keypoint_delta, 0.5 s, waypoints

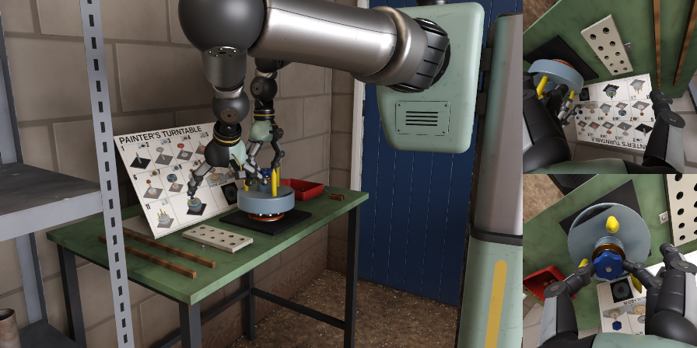R 7 271 1164, 0 100 0, -85 0 -53, 34, tips 0 -28 144, 23 78 145, 0 23 146, -23 86 142. L -100 257 944, -16 85 51, -92 5 -38, 124, tips 0 72 145, 23 -102 129, 0 -70 146, -23 -102 129. Base. Camera 425, 0 24 97, 100 1 0

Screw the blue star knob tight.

R500468502505499502497500498t500499500i500500500m500500501r500500500 L500500501t500499499i500500500m500500500r500500500 B500500500
